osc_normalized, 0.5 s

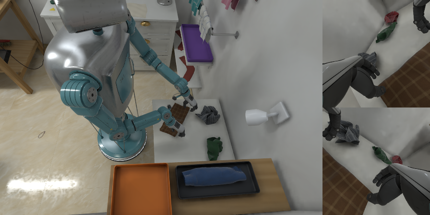R 464 -87 46, 0 0 -100, 96 -28 0, 34, tips 15 23 125, 21 71 126, 4 71 126. L 524 113 47, 0 0 -100, -96 29 0, 34, tips 15 -22 124, 21 -71 126, 4 -71 125. Base. Camera 357 -536 1079, -2 51 -86, 98 17 8

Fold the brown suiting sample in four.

[-0.019, 0.042, -0.145, 0.000, 0.000, 0.000, 0.30, 0.000, 0.000, 0.000, 0.000, 0.000, 0.000, 0.000, 0.000, 0.000, -0.002, 0.006, -0.143, 0.000, 0.000, 0.000, 0.29, 0.000, 0.000, 0.000, 0.000, 0.000, 0.000, 0.000, 0.000, 0.000, 0.000, 0.000, 0.000]
